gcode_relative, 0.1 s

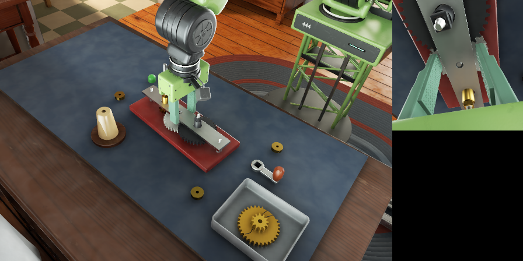R 906 11 60, 0 0 -100, 100 0 0, 47. Camera 1302 413 606, -51 -46 -73, -71 71 5

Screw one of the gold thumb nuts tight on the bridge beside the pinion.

G91 G1 X0.0 Y0.0 Z11.9 A0.0 B0.0 C0.0 S54.4
